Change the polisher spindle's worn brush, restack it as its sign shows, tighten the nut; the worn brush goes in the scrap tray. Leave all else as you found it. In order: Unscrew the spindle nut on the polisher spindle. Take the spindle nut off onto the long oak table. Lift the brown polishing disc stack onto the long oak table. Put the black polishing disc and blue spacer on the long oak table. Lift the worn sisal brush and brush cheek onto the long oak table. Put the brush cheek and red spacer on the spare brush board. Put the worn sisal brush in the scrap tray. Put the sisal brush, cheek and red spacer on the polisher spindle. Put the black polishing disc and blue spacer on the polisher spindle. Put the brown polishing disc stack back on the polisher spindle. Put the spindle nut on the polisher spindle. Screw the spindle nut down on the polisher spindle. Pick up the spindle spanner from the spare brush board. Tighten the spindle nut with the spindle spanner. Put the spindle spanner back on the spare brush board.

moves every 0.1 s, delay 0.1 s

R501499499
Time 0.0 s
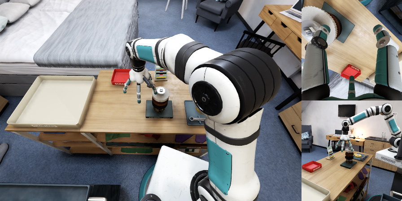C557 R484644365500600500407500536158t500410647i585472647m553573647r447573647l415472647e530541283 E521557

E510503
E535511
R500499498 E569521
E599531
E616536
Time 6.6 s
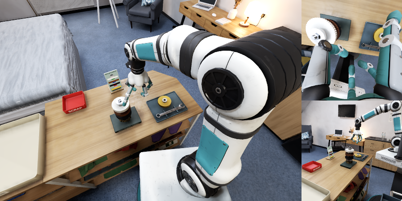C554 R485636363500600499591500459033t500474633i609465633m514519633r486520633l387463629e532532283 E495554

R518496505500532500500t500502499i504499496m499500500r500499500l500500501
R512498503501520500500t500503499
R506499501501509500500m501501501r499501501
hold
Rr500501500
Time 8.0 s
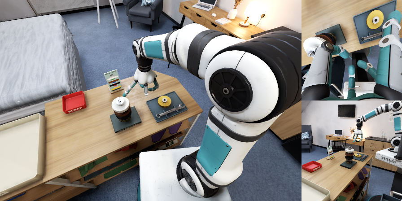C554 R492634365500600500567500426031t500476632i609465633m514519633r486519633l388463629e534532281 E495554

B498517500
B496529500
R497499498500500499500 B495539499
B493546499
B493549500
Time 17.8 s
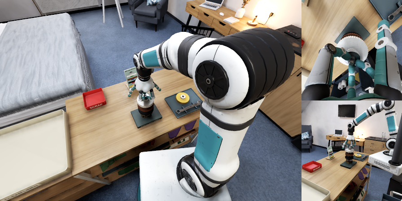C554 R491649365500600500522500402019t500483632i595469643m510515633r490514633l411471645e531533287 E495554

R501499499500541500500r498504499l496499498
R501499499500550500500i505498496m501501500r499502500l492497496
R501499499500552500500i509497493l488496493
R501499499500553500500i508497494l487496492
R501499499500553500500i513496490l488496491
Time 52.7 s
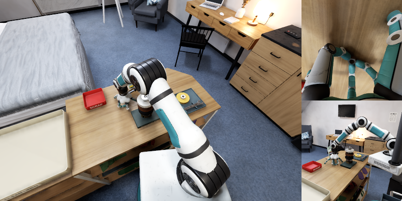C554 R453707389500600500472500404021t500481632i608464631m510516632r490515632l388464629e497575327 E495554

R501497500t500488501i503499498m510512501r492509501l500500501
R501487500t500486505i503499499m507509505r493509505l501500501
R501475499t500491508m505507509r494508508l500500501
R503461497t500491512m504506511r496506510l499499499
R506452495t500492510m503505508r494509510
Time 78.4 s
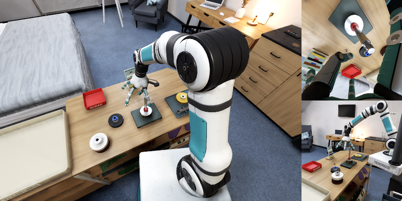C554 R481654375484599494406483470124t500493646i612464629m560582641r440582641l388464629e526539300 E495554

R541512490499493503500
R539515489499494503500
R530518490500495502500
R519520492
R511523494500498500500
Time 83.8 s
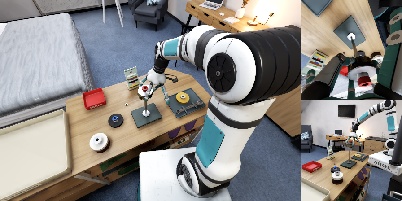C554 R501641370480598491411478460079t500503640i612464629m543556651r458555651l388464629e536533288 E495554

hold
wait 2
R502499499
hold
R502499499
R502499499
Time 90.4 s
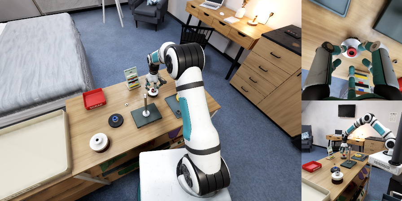C554 R504684415500600500400500509057t500467646i537488646m523531646r477532646l462488646e525564332 E495554

Ri498501501m499499501r501498501l503500501
Rt500502499i497501499m498497499r502497499l503501499
Rt500499500i498501500m499499500r501498500l502501500
Rt500499500
hold
hold
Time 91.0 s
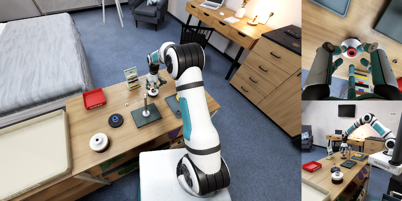C554 R504684415500600500400500509052t500466646i533489646m520528647r480527647l467490647e525564332 E495554

R500499499
hold
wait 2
R502507499
R502516499500499500500
R501520499
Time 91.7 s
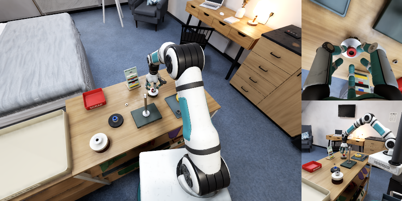C554 R504685415500600500400500509052t500466646i533489646m520528647r480527647l467490647e525564333 E495554

R501518500500500500500
R501514499
R501508499
R501503499
hold
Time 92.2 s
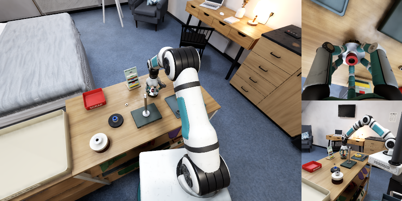C554 R504694415500600500400500509052t500466646i533489646m520528647r480527647l468490647e524569336 E495554

R501500499
hold
hold
hold
R501499499
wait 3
Rt500503500i497501500m498497500r502497500l504501500
Rt500505500i496501500m497496500r503496500l505501500
Ri495501500m497496500r503496500l505501500
Rt500505500i495501500m497496500r503496500l505502500
Rt500505500i495502500m497496500r503496500l505502500
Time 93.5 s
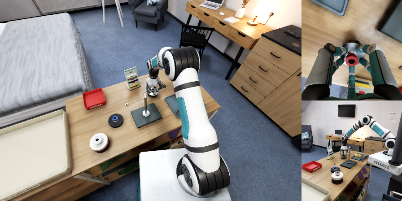C554 R504694415500600500400500509043t500471646i529490647m517524647r483524647l472491647e524569336 E495554

Rt500505500i495502500m497496500r503496500l505502500
Rt500505500i495502500m497495500r503496500l505502500
Rt500505500i495502500m497495500r503496500l505502500
R501499499t500499500i495502500m497495500r503496500l505502500
Rt500498500i495502500m498497500r503495500l505502500
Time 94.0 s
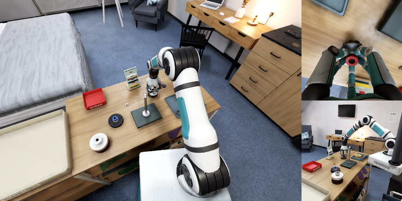C554 R504694415500600500400500509029t500477647i521493647m514518647r487518647l479493647e524569336 E495554

Rt500502499i499500499m498498499r501498499l502500499
Rt500507498i494502497m495495497r504495497l506502497
Rt500509497i490503494m493491494r507491494l511504494
Rt500510496i487504494m492489493r508489493l513505493
R501494499i488504494
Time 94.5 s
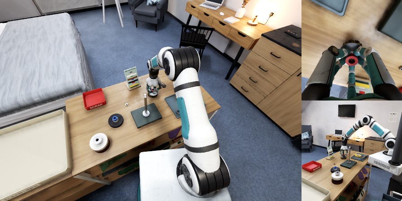C554 R504694415500600500400500509026t500478647i520494646m512517647r488517647l481493647e524569336 E495554

R501486499
R501478499
R501474499
R501479499
R501489500
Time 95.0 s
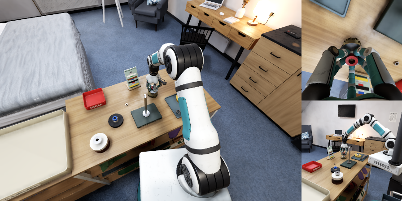C554 R504685415500600500400500509026t500478647i520494646m512517647r488517647l481494647e525565333 E495554

hold
hold
hold
hold
R511497498500502500500
R524496497500505500500
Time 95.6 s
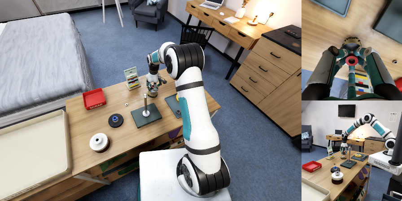C554 R504684415500600500400500509026t500478647i520494646m512517647r488517647l481494647e525564333 E495554

R538494496500508500500
R548492496500511500500
R553491496500512500500
R554492495500512500500
R554492495500512500500
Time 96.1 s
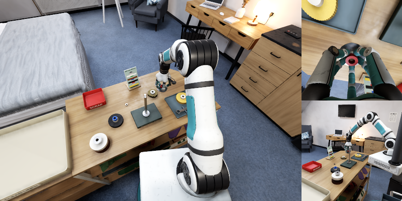C554 R527681413500600500404500527026t500478647i520494646m512517647r488517647l481494647e536559330 E495554

R553491495500512500500
R552492495500512499500
R550493496500511499500t500510495m493489493r506489494l512505493
R540494497500509500500
R527495497500506500500
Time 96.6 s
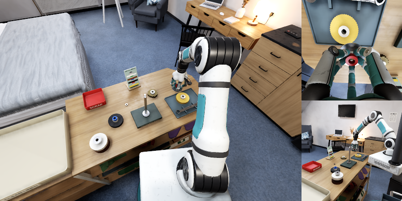C554 R551677411500600500411500545026t500478647i520494646m512517647r488517647l481494647e546556328 E495554

R513497498500503499500
hold
R500499499
Ri489505494m494488494l511506494
hold
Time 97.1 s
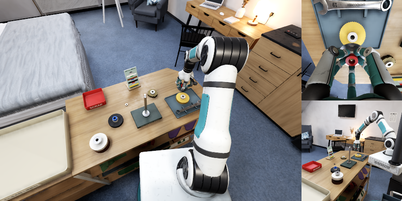C554 R558677411500600500413500550026t500479646i520494646m512517647r488517647l481494646e549556327 E495554

hold
hold
hold
hold
R504506490
R508513481
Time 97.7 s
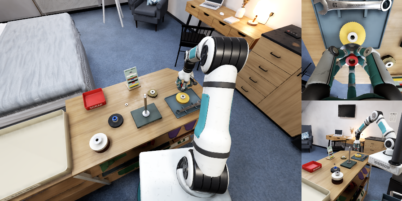C554 R558677410500600500413500550026t500479646i520494646m513517647r488517647l481494646e549556327 E495554

R509519478
R507521481501501501500
R504522488
R502520495500500500500
R501516499
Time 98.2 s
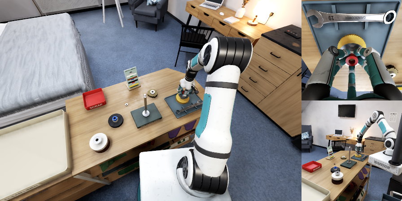C554 R562688402499600501414499551026t500479646i520494646m513517647r488517647l481494646e551556327 E495554

R500511499
R500505499
hold
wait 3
Rt500508496i492503496m495491495r504492496l508504496
Rt500503499i497501499m498497499r501497499l503501499
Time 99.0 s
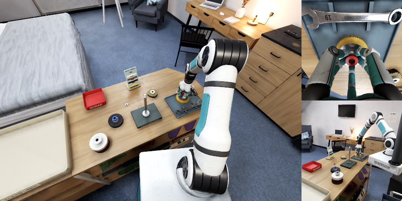C554 R562692402500600500414500550026t500479646i520494646m513517647r488517647l481494646e551558329 E495554

Rt500499500i501500500m501500500r500501500l499500500
hold
Rt500499500m501500500r500500499
Ri501500499m500501499r499500499l499500499
Rt500497499i503499499m502502499r498502499l497499499
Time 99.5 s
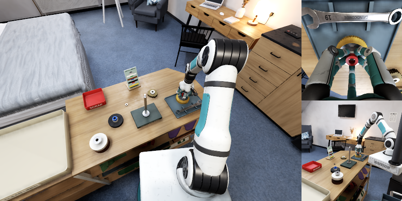C554 R562692402500600500414500550030t500477647i522493647m514518647r488519647l479494647e551558329 E495554

Rt500493500i507498500m504506500r495506500l492497500
Rt500490500i509497500m506508500r494508500l490496500
Rt500491500i509497500m505508500r494508500l490497500
Rt500495500r496505500l494498500
hold
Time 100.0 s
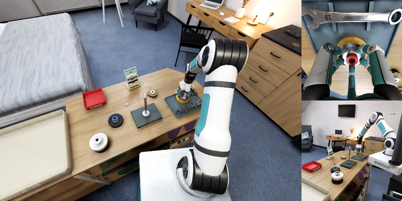C554 R562692402500600500414500550048t500467647i530491646m519526647r482526646l470490646e551558329 E495554

Rm501501500
hold
hold
R501489499
R500480499
R496478500
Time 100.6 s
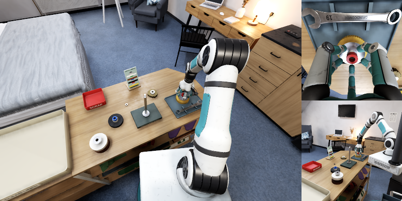C554 R562689402500600500414500550054t500465647i533490646m521528647r480528646l467490646e551558328 E495554

R491483501500501500500
R482490503500502500500
R473496505500502500500
R461500508500503500500
R452502510500504500500
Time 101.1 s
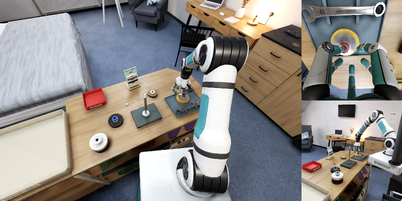C554 R552684404500600500415500553054t500465647i533490646m521528647r480528646l467489646e547555326 E495554

R448503510500505501500
R448504510500505501500
R448504510500504500500
R448504510500504500500
R448504510501504501500
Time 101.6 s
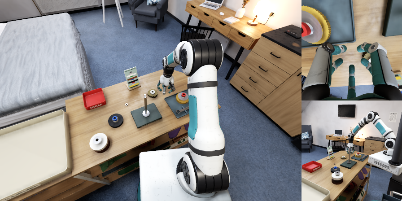C554 R524686410500600500420500560054t500465647i533490646m521528647r480528646l467489646e535559330 E495554

R452503510501504501500
R462502508500504501500
R474501505
R488500502
R497499500
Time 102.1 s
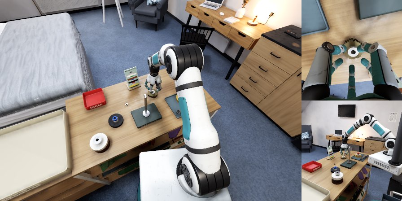C554 R504688414500600500424500564054t500465647i533490646m521528647r480528646l467490646e525565334 E495554

hold
hold
hold
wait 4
R500507500
R499516501500501499500
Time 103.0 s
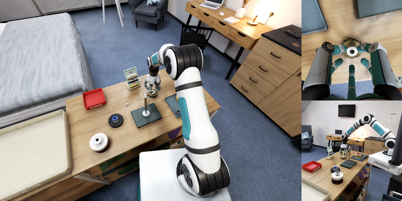C554 R504688415499600500423499564054t500465647i533490646m521528647r480528646l467489646e524566334 E495554

R500520500
R501518499
R501513499
R501508499
R501504499
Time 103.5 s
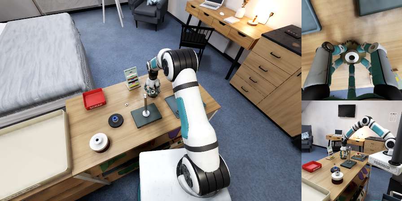C554 R503697415500600500424500565054t500465647i533490646m521528647r480528646l467489646e523571337 E495554

hold
hold
R501499499
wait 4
Rt500504500i498500500m498498500r502498500l503501500
Rt500505500i496501500m497496500r502496500l504501500
Rt500505500r502496500l504501500
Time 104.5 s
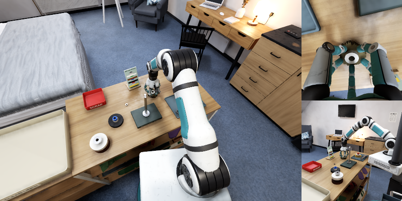C554 R503698415500600500424500565051t500467647i532490646m520527646r480527646l468490646e523571337 E495554

Rt500505500i496501500m497496500r502496500l504501500
Rt500505500i496501500m497496500r503497500l504501500
Rt500505500i496501500r503497500l504501500
Rt500505500i496501500m497496500r503496500l504501500
Rt500505500i496501500m497496500r503496500l504501500
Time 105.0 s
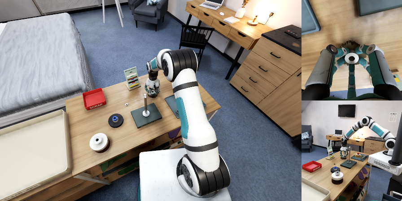C554 R503698415500600500424500565037t500475647i527491646m516522646r484522646l474491646e523571337 E495554

Rt500500499i496501500m501500500r503496500l504502500
Rt500499499i496501500r500499500l504502500
Ri496501501l500501500
Rt500507498i495502497m494493497r504494497l505502497
Rt500512495i488504493m490487493r508488493l513504493
Rt500515494i483505490m488484491r512483490l519506490
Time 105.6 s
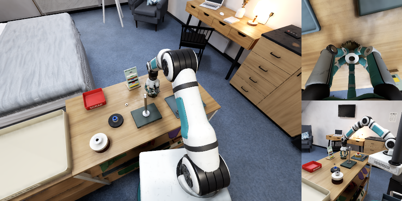C554 R503698415500600500424500565034t500476646i523493647m516521647r486520647l477493647e523571337 E495554

R501494499t500513494
R501485499l517506491
R501478500
R501474499
R501479499
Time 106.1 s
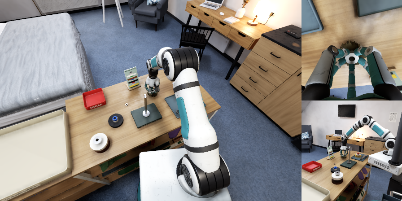C554 R503693415500600500424500565031t500477646i522493646m515520646r486519646l478492646e524569336 E495554

R501489499
hold
hold
hold
Ri484504492l516507491
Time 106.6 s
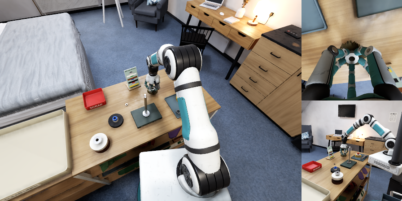C554 R503688415500600500424500565031t500477646i522493646m515520646r486519646l478493646e524566334 E495554

hold
R496495498
R486490497501499501500
R473483495502498501500
R462477493502498502500
R455473492501497502500
R453472491501497502500
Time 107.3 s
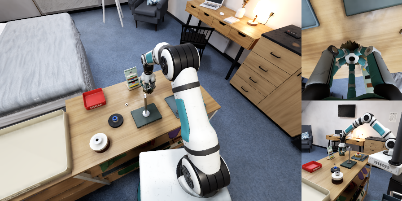C554 R492682414499600502423498563031t500477646i522493646m515520646r486519646l478493646e520563331 E495554

R453471492502497502500
R454472491502497502500
R452475491502497502500t500514493i485503492l516508491
R450479491502497503500
R448487491502497503500
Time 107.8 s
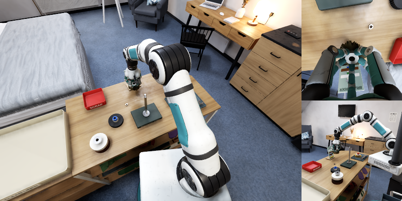C554 R466668410496600505419494559031t500477646i522493646m515520646r486519646l478493646e511561325 E495554

R448496491502497502500
R447504491502497502500m488485490r511484490
R447508491502497503500
R448511490502497503500
R449512490503497502500
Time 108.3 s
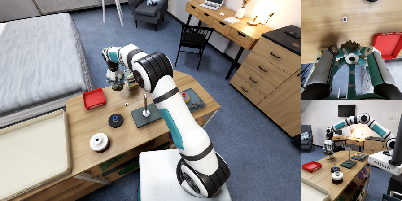C554 R435667405491599508416488554031t500478646i522493646m515520646r487519646l478493646e497570324 E495554

R448512490503497502500
R448511491502497503500
R448511491502497503500
R449511491503497502500
R456509491503498502500
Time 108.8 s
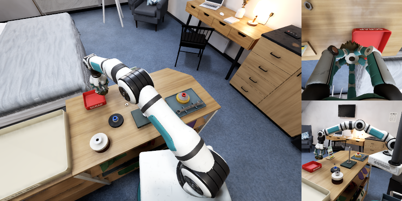C554 R409674401488599511414484549031t500478646i522493646m515520646r487519646l478493646e486584324 E495554

R467507493502498502500
R481503496i486503493l515507492
hold
R500498499
hold
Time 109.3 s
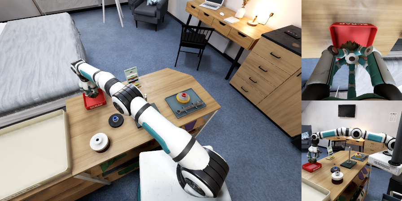C554 R394678399486598514413481546031t500478646i522493646m515520646r487519646l478493646e478601323 E495554

hold
hold
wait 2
R503498498
hold
hold
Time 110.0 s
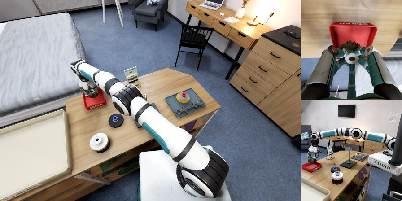C554 R393677399486598514413481546031t500478646i522493646m515520646r487519646l478493646e478600323 E495554

hold
R500507498
R499517497500499501500
R499526497
R500529497
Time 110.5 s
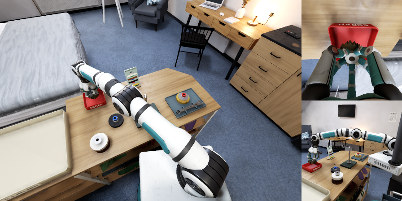C554 R393682399485598513413481545031t500478646i522493646m515520646r487519646l478493646e477604323 E495554

R501526497
R501518498t500515492i487503494m487485490
R502511499
R502508499
R502503499
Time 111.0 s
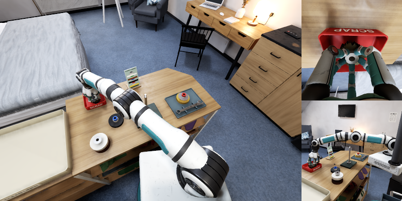C554 R393694398485598513413481545031t500478646i522493646m515520646r487519646l478493646e477609324 E495554

hold
hold
R501499498t500511495i490502496m490488493r508487493l511505495
Rt500504498i497501499m496496498r503495498l504502498
Rt500499500i501500500m500501500r500501500l499500500
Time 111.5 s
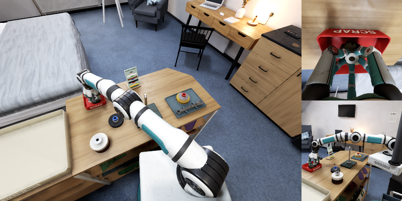C554 R392695398485598513413480545031t500477646i522493646m515520646r486519647l478493646e477610324 E495554

R502498499
Rt500499500m500500499r500500499
Ri501499499m500500499r500500499l499500499
Rt500497500i503499500m502502500r498502500l497499500
Rt500492500i507497500m504506500r496506500l493498500
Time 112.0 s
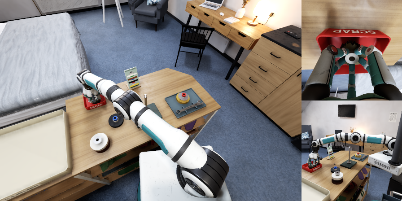C554 R392695398485598513413480545035t500475646i524493646m516522646r485521647l476492646e477610324 E495554

Rt500489500i509497500m506508500r494508500l491497500
R502497498t500489500i511496500m506509500r493509500l489496500
R502486498t500489500i511496500m506509500r493509500l489496500
R502474499t500489500i512496500m506510500r493509500l489496500
R505467499t500489500i512496500m507510500r493509500l489496500
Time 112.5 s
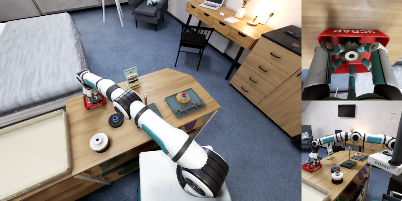C554 R393693398485598513413480545061t500461647i536488646m523532646r478531647l464488646e477608323 E495554

R511469498t500489500i512496500m507510500r493509500l489496500
R524478499t500489500i511496500m507509500r493509500l489496500
R536489499499499499500t500489500i511497500m507509500r493510500l488497500
R548496499499498499500t500489500i511497500m507509500r493510500l488497500
R555498499499498499500t500489500i511497500m507510500r493510500l489497500
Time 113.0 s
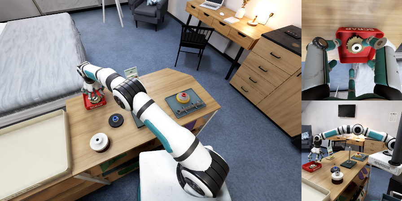C554 R401681398485598513413481545096t500444647i553483646m533546647r468545647l448483646e482589323 E495554

R559498499499498499500t500489500i511496500m507510500r493509500l489496500
R559498499t500489500i511496500m507510500r493509500l489496500
R559499499499498499500t500489500i511496500m507509500r493509500l489496500
R558499499t500489500i511496500m507509500r493509500l489496500
R558499499499498498500t500490500i511496500m507509500r493509500l489496500
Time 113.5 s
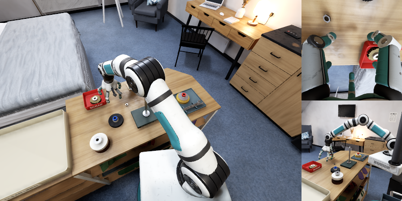C554 R431681398485598511411482542132t500426647i570477647m544561647r457559647l430477647e496568322 E495554

R558498499t500489500i511497500m506509500r493509500l489497500
R559498499499498499500t500490500i508498500m504506500r495508500l491497500
R559498499499498499500t500495500
R558499499499499499500r499502500
R558499499499499498500
